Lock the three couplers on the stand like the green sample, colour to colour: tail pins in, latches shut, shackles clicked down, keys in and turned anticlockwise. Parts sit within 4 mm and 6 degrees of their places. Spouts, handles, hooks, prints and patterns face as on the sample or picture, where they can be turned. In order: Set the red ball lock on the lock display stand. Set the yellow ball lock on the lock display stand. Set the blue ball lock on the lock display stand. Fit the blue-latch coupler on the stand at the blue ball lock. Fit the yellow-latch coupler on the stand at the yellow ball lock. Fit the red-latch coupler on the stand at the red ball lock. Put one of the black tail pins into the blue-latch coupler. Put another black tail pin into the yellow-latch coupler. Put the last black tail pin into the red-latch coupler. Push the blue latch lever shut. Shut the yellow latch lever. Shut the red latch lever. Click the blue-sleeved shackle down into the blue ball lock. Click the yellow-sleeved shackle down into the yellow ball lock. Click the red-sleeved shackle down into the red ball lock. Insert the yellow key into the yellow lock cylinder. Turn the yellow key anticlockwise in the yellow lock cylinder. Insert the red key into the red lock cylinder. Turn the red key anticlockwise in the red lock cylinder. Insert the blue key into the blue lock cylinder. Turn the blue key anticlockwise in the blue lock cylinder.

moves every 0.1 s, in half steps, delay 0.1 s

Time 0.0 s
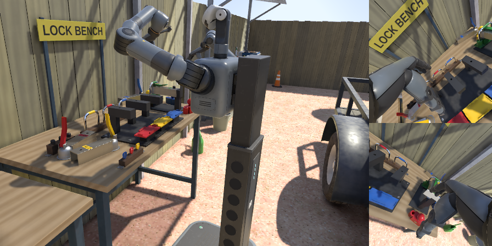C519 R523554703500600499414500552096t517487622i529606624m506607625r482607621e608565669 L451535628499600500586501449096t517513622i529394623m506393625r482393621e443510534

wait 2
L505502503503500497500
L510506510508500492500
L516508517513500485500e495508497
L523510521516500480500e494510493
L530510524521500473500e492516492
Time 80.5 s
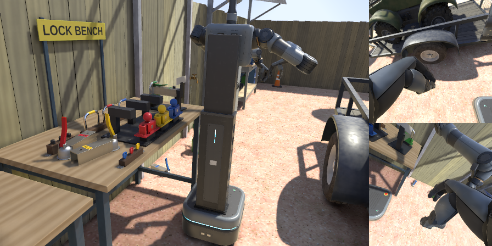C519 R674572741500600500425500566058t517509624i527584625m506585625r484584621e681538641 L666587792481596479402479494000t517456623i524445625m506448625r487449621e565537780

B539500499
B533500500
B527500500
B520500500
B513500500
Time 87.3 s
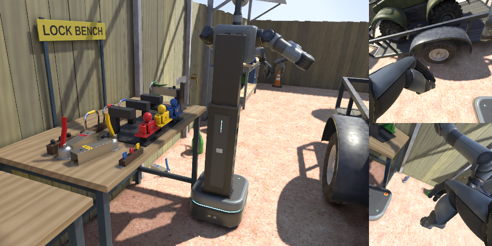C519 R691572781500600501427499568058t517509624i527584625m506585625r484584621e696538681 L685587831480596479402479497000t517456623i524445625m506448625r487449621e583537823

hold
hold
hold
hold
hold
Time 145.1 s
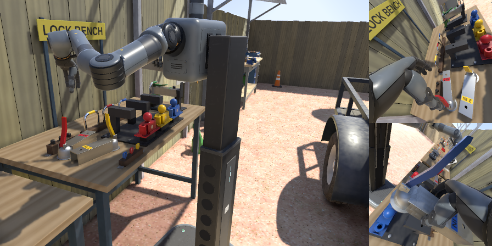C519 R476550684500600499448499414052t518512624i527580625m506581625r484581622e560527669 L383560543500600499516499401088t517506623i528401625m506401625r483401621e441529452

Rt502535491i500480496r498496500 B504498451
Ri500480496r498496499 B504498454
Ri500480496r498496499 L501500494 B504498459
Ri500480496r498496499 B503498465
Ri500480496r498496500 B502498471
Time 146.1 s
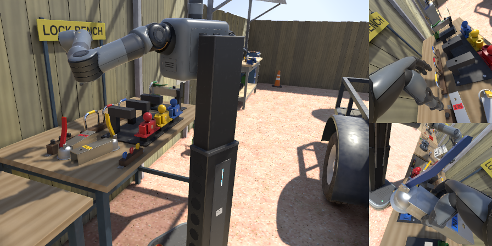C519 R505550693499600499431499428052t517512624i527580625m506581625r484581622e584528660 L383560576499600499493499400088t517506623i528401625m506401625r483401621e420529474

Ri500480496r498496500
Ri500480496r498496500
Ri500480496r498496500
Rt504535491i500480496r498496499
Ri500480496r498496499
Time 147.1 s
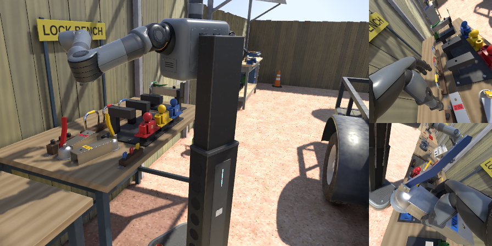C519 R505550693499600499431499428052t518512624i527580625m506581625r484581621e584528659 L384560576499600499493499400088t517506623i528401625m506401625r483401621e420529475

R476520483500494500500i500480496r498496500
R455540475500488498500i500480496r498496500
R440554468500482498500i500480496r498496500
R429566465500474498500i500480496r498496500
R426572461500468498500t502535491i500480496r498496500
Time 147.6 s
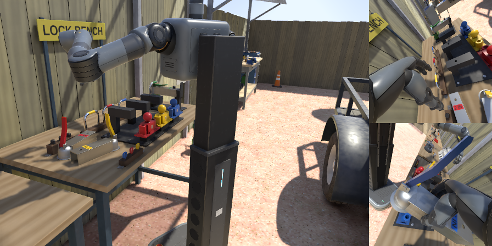C519 R493564687501600498441499419052t518512624i527581625m506581625r484581622e575534661 L384560576499600499493499400088t517506623i528401625m506401625r483401621e420529475

R430570462500468498500i500480496r498496499
R439564465500474498500i500480496r498496499
R453554472500480500500i500480496r498496499
R464546475500486500500i500480496r498496500
R474534483i500480496r498496500
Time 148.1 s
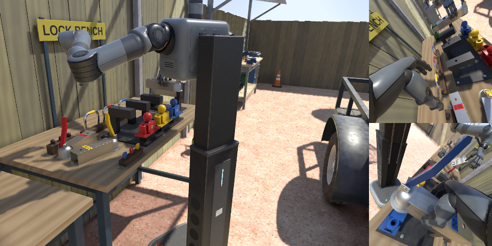C519 R476584678503600498462499408052t517512624i527580625m506581625r484581621e558542662 L383560576499600499493499400088t517506623i528401625m506401625r483401621e420529475

R483524489500498500500i500480496r498496500
R495510495i500480496m500488497r498496500
Ri500480496r498496500
R502492498i500480496r498496500
Ri500480496r498496500
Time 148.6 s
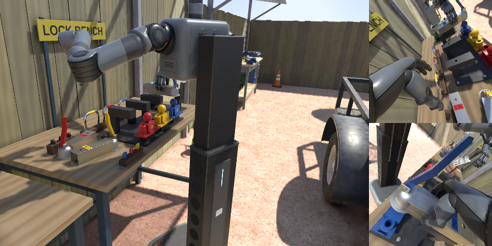C519 R475587677503600498462499408052t517512624i527580625m506581625r484581622e556543661 L383560576499600499493499400088t517506623i528401625m506401625r483401621e420529475

R502492498i500480496r498496500
Ri500480496r498496500
Rt504535491i500480496r498496499
Ri500480496r498496499
Ri500480496r498496499
R500500498i500480496r498496500
R500510500500500502500i500480496r497496500
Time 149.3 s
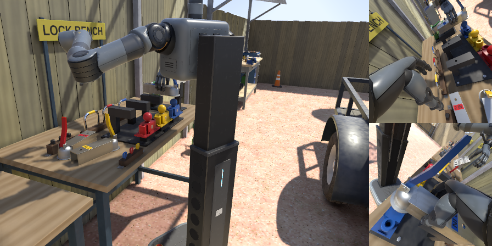C519 R475587677503600498462499408052t517512624i527580625m506581625r484581621e556543661 L383560576499600499493499400088t517506623i528401625m506401625r483401621e420529475

R500518500i500480496r497496500
R500520500i500480496r497496500
R500526498i500480496r497496500
R500532498i500480496r497496500
R499534496500500500500i500480496r497496500
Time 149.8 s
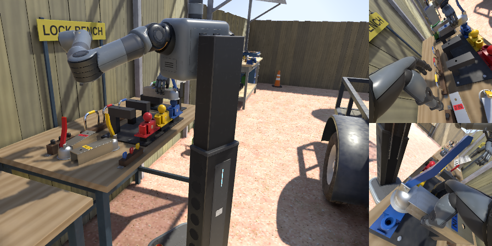C519 R475595678502600498462499408052t517512624i527580625m506581625r484581621e555546659 L383560576499600499493499400088t517506623i528401625m506401625r483401621e420529475

R500530498i500480496r497496500
R502526498i500480496r497496500
R502522498i500480496r497496500
R502514498i500480496r497496500
R500506498i500480496r497496499
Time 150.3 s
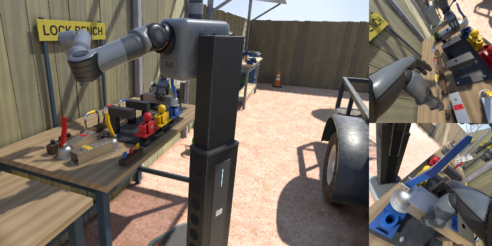C519 R475605678502600498462499408052t517512624i527580625m506581625r484581622e554548658 L383560576499600499493499400088t517506623i528401625m506401625r483401621e420529475

R500502498i500480496r497496499
Ri500480497r497496500
R500500498i500480497m500489498r497497500
Rt503535492i500481497r497497500
Rt503534493i499481497m500490498r498497500
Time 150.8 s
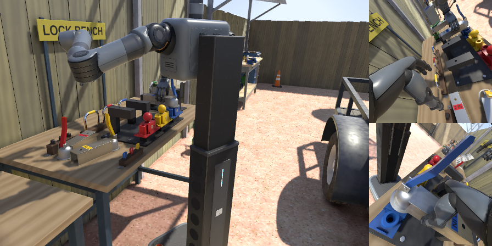C519 R475605678502600498462499408052t517512624i527580625m506580625r484581622e554548658 L384560575499600499493499400088t517506623i528401625m506401625r483401621e420529475

R500506498t501517498i500491499m500495499r499498500 L504512489500496500500
R500504498t500499500i500499500m500499500r500500501 L509532475500492500500
Ri500501500m500501500r500501500 L516554462500482500500
Rt500499500i500502500m500502500r500502500 L522570452500470500500
Rt500499500i500503500m500503500r500503499 L525580445500458500500
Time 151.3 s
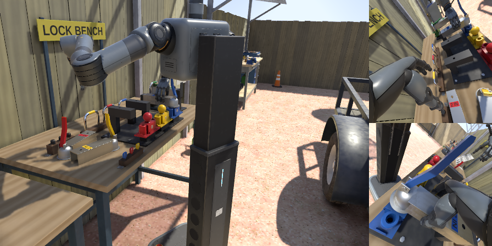C519 R474605677502600498462499408056t517509624i527581625m506581625r484581622e554548657 L386569569499600499503499400088t517506623i528401625m506401625r483401621e431533468

Rt500498500i500504500m500504500r500504500 L526580443500450500500
Rt500492499i501508500m500509500r499509500 L526578443500446500500
Rt500493500m500506500r499506500 L527576445500446500500
R496486501t500497500i500503500 L525576449500446502500
R491468504 L524578450498448502500
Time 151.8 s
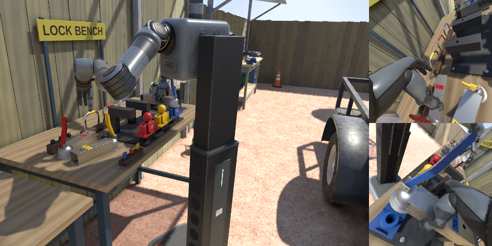C519 R474606677502600498462499408071t517502623i527589625m506589625r484590622e553548658 L393590554500600500549500413088t517506623i528401625m506401625r483401621e459542460

R487452507t500503500 L522578450498452500500
R485446507 L520576452498458500500
R487450505 L519572457500468500500
R493462504 L515562466500480500500
R494478501 L511550475498488500500
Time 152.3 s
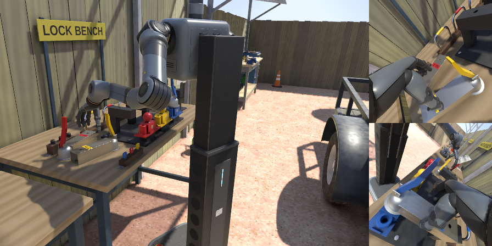C519 R471592679502600498462499408068t517504623i527589625m506589625r484590621e551544660 L399612541500600500579500439088t517506623i528401625m506401625r483401621e483550466

R498492500 L507538484498494500500
L503522493
hold
hold
L500500500
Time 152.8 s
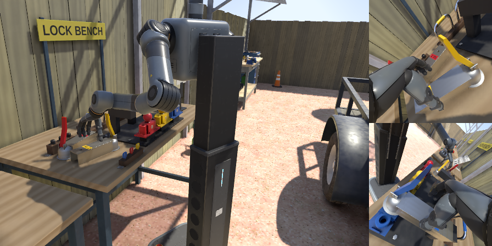C519 R471591679502600498462499408068t517504623i527589625m506589625r484590621e551544660 L400617539500600499581500441088t517506623i528401625m506401625r483401621e486551467

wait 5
R498500502
hold
hold
R500500500 L500502502t500499500i500501500r500501500
L508514510t500495500i499506500m500505500r500505500
L515530521t500495500
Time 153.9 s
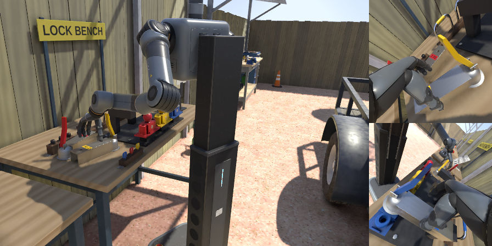C519 R471591679502600498462499408068t517504623i527589625m506589625r484590621e551544661 L401618539500600499581499441085t517504624i528403625m506402625r483402621e486552468

L518542527t500495500i499505500m500505500r500505500
L518546527t500495500i499505500m500505500r500505500
L515544521t500495500i499506500m500505500r500505500
L510538516t500495500m500505500r500505500
L506528509t500495500i499505500m500505500r500505500
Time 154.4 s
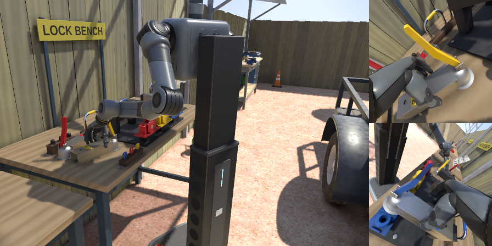C519 R471591679502600498462499408068t517504623i527589625m506589625r484590621e551544661 L405630546500600499581499441068t517496624i527412625m506410625r484410621e489558475

L505520505t500495500i499505500m500505500r500505500
L502510502500498500500t500495500i499505500m500505500r500505500
Lt500495500i500505500m500505500r500505500
L500500500t500496500i500505500m500505500r500505500
Lt500496500i500500501m500505500r500505500
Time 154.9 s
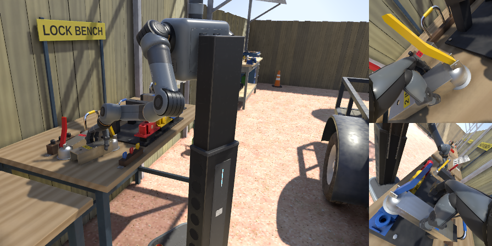C519 R471591679502600498462499408068t517504623i527589625m506589625r484590621e551544661 L405633547500600499581500442055t517490624i527418625m506418625r484418621e490559477

Lt500495500i500503500m500501500r501506500
Lt501482498i499510499m500504499r500502500
Lt502469494i499518497m500508498r500504500
Lt502465493i499519497m500510498r500505499
Lt503465492i498521496m500512498
hold
L500500498
hold
L502500498
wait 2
L500480498
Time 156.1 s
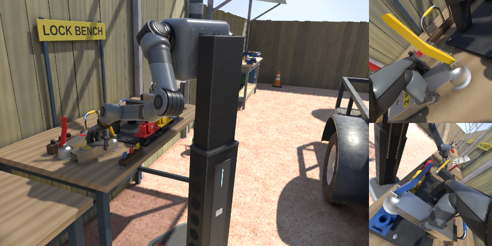C519 R471591679502600498462499408068t517504623i527589625m506589625r484590621e551544661 L405633546500600499581499442052t517487624i527419625m506419625r484418621e490559477

L500456500
L497424513
L500398527500502502500
L501386543500504502500
L503384559500506500500
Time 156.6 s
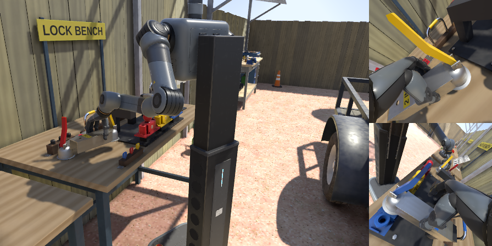C519 R470591679502600498462499408068t517504623i527589625m506589625r484590621e551544661 L405611552499600499580500441052t517488624i527420625m506419625r484419621e488557474

L502392571500508500500
L501398576502510500500
L502422563502510500500e453538539
L507446550500510500500e506552581
L509458541500510500500e554562631
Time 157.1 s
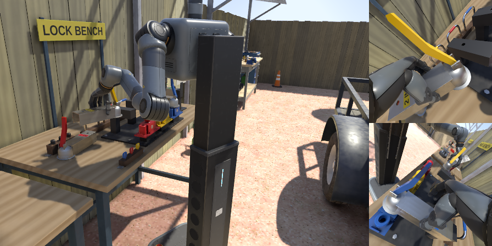C519 R470591679502600498462499408068t517504623i527589625m506589625r484590621e551544661 L406592568500600499576499434052t517488624i527420625m506419625r484419621e479567485

L515454548502512500500e555552645
L525448566502518500500e518536619
L537446584500526500500e466526567
L547450592500532498500e413520513
L556458592500538498500e382510487
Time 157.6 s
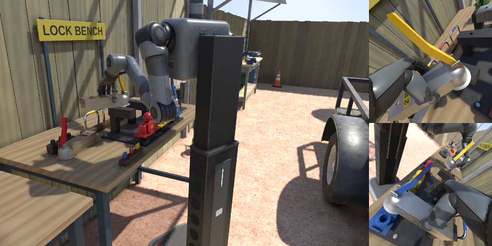C519 R471592680502600498462499408068t517504623i527589625m506589625r484590621e551544661 L414581587500600499561499421052t517488624i527420625m506419625r484419621e477576509

L563470588502544498500e400504502
L568478583502548498500e433506531
L574484584502552498500
L576488581502554498500
L573494578502554498500e455498547
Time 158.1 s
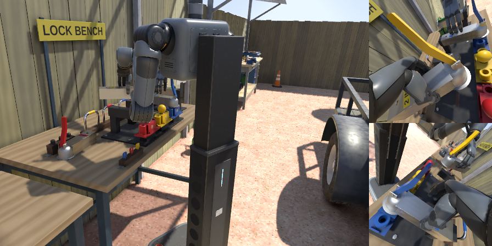C519 R471592680502600498462499408068t517504623i527589625m506589625r484590621e551544661 L434576612500600499515499401052t517488624i527420625m506419625r484419621e458577517

L570498574502554498500e451494548
L570500573501552496500e445490549
L567504571501548496500e457490553
L564510566502540498500e473490551
L556516557502532498500e466488538
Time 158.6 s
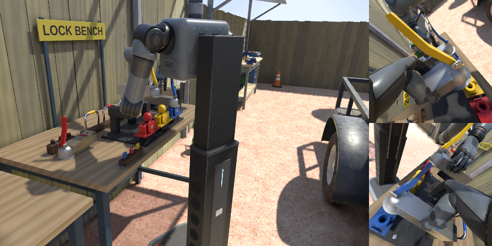C519 R470592679502600498462499408068t517504623i527589625m506589625r484590621e551544660 L450579629501600498474498403052t517488624i527420625m506419625r484419621e447575531

L545522545502522498500e467488526
L529526530502512498500
L516526515502506498500
L507518505
hold
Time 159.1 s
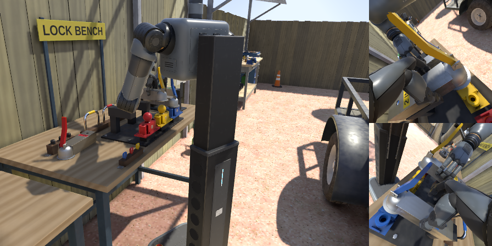C519 R470592679502600498462499408068t517504623i527589625m506589625r484590621e551544661 L457587637501600498462499407052t517488624i527420625m506419625r484419621e443573535

hold
hold
hold
hold
L502504500
L502516502498500498500
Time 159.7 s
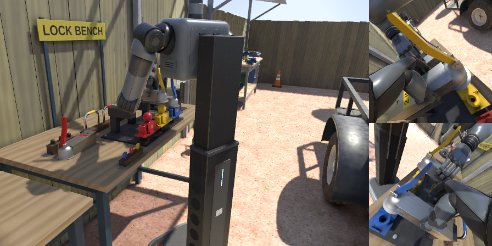C519 R470592679502600498462499408068t517504623i527589625m506589625r484590621e551544661 L457588637502600499463499407052t517488624i527420625m506419625r484419621e444573535

L502522500
L502522500
L500530498500498500500
L500534498
L502534498
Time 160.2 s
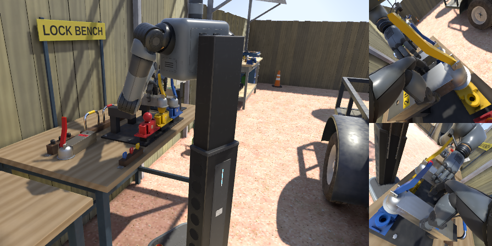C519 R470592679502600498462499408068t517504623i527589625m506589625r484590621e551544661 L457597638502600497463498407052t517488624i527420625m506419625r484419621e445574532

L502528498
L502522500
L502518500
L502512498
L500506498
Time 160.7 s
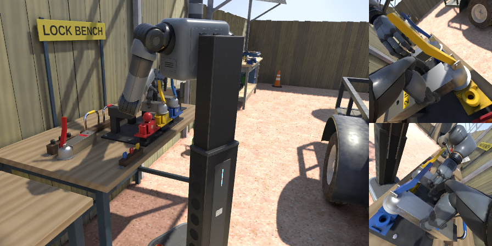C519 R470592679502600498462499408068t517504623i527589625m506589625r484590621e551544661 L458605637502600497463498407052t517488624i527420625m506419625r484419621e446575530

hold
hold
hold
Rt499503500i500498500m500497500r500498500 L498506500500500500500t502473495i499515498m500508499r500503500
Rt499509500i499492500m500492500r501493500 Lt501491500i500505500m500503500r500501500
Rt500513500i499489500m500488500r501489500 Lt500501500i500499500m500499500r500499500
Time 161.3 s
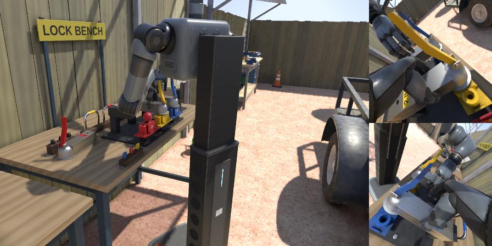C519 R471591679502600498462499408066t517505623i527588625m506588625r484589621e551544660 L458605637502600498463499407052t517488624i527420625m506419625r484419621e446574530

Rt500512500i499489500m500488500r501489500 Lt500501500i500499500m500499500r500499500
Rt500511500i499488500m500488500r501488499 Lt500501500i500498500m500498500r500498500
Rt500509500i499488500m500488500r501488499 L500504498t500501500i500498500m500497500r500497500
Rt500509500i499487500m500488500r501488500 Lt500506500i501494500m500494500r499494500
Rt500509500i499494500m500494500r501490500 L500496498t500510500i501490500m500490500r499489500
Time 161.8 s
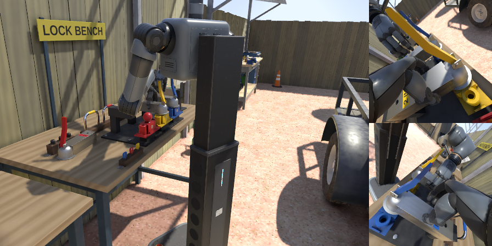C519 R471592679502600498462499408031t517522624i526569625m506569625r485571621e551544661 L457606637502600498463499407058t517491624i527417625m506416625r484416621e446575530

Rt500508500i499494500m500495500r500495500 L494478501t500513500i501486500m500486500r499485500
Rt501506499i500494499m500497499r500497500 L486456503t500511500i501489500m500488500r499487500
Rt500499500i500498500m500497500 L472436496500504500500m500493500r499494500
Rt500502499i500498499m500498499 L461426480498510498500t500502500
Rt501512497i500494498m500496499r500499500 L445438449495518497500e464488486
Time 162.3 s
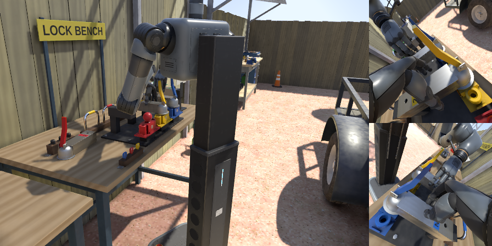C519 R471592679502600498462499408016t517530623i525561625m506562625r486563621e551544661 L452593636502600497460498408089t517506624i528401625m506401625r483400621e441573532

Rt500501500i500501500m500501500 L433458419495526497500e462486459
Rt500502500i500499500m500499500 L431478401493534497500e461484443
Rt499495502i500504501m500502501 L434494396491540496500e463480443
L438504397490544494500e468478448
L438510399490546494500e464472451
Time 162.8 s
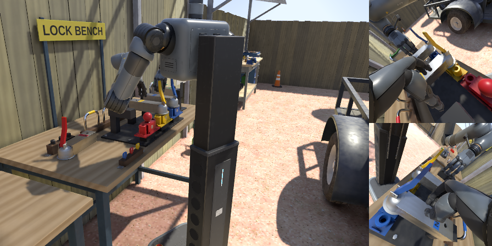C519 R471591679502600498462499408011t517533623i525560624m506561624r486562621e551544661 L436587614503600491436495423088t517506624i528401625m506401625r483401621e431568518

Rt500499500 L442514404488548494500e445454447
L440516407488550494500e426430443
L436516406488550494500e422414446
L432518409488550494500e429408457
L431522413490550494500e438408471
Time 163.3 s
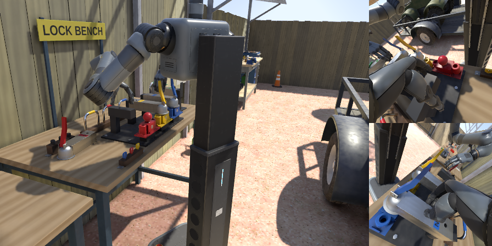C519 R471591679502600498462499408014t517532623i525562624m506562625r486562621e551544661 L419591588501598481408493460088t517506624i528401625m506401625r483401621e413550505

L426524418490548494500e447414483
L419526424491546496500e457428499
L415530433491544496500e466442512
L408536445491540496500e468450530
L404542454493536497500e470460541
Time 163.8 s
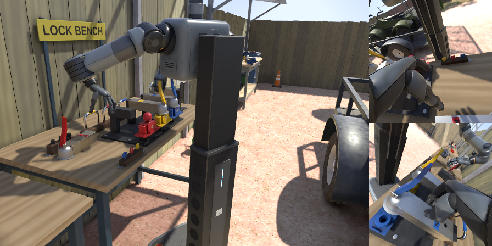C519 R471591679502600498462499408014t517531623i525562624m506562625r486562621e551544661 L397598567496596473400497504088t517506624i528401625m506401625r483401621e402531505

L410548463493530497500e481484545
L424552472496524499500e493510543
L447554481498518500500
L466552487498512500500
L485544495
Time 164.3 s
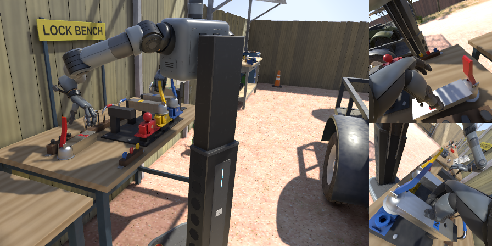C519 R470592679502600498462499408014t517531623i525562624m506562625r486562621e551544661 L376611558492595470404501527088t517506624i528401625m506401625r483401621e400532516

L494532499
L498518500500502502500
hold
hold
hold
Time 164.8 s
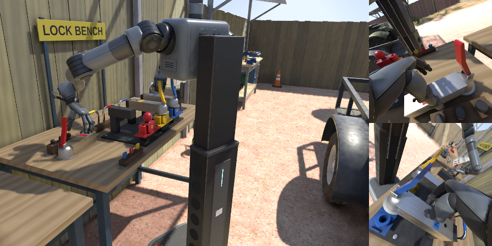C519 R471591679502600498462499408014t517531623i525562624m506562625r486562621e551544661 L375617558491595470404500529088t517506624i528401625m506401625r483401621e401535518

hold
L495514489t500496500i500504500m500504500r501506500
L492530475
L491542469i500504500
L489548470500500502500t500498500i500504500m500504500r500505500
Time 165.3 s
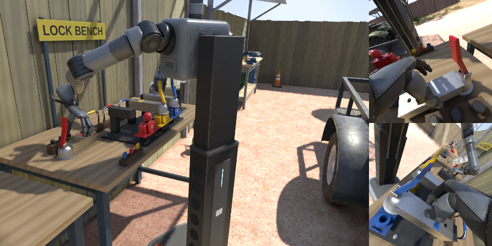C519 R471591679502600498462499408014t517531623i525562624m506562625r486562621e551544661 L373623554491595470404500529080t517502624i528406625m506404625r483406621e402537518

L492546475t500497500i500504500m500504500r501506500
L494538483i500504500m500504500
L498528490i500504500m500504500r500505500
L499518494t499498500i500504500m500505500r500505500
L500510498i500504500r500505500
